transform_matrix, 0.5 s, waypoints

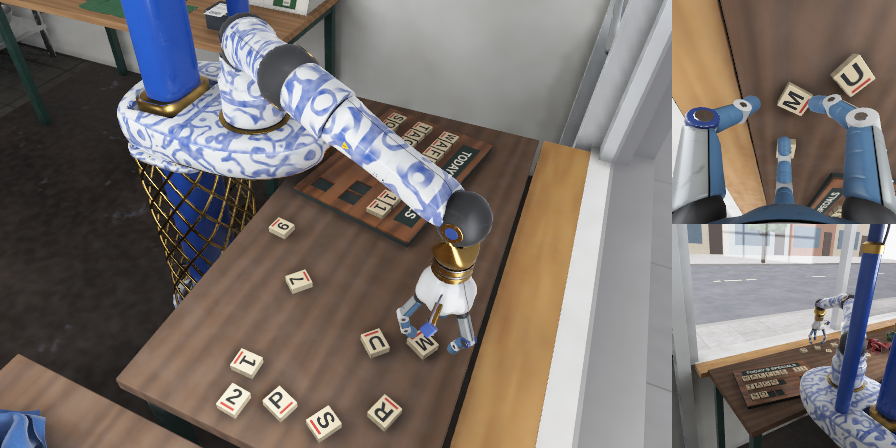R 594 -311 57, 0 0 -100, -86 50 1, 63, tips 0 -39 147, 34 20 146, -34 20 147. Base. Camera 658 -837 777, -31 65 -69, 90 43 0
matrix: -0.503 -0.864 -0.005 0.594 -0.864 0.503 0.002 -0.311 0.000 0.005 -1.000 0.057; gripper: 0.063; thumb: 0.000 -0.039 0.147; index: 0.034 0.020 0.146; middle: -0.034 0.020 0.147
base: 0.000 0.000 0.000

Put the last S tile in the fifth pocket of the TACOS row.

matrix: -0.503 -0.864 -0.004 0.594 -0.864 0.503 0.002 -0.311 0.000 0.005 -1.000 0.057; index: 0.035 0.020 0.147; middle: -0.035 0.020 0.147
base: -0.019 -0.036 -0.001
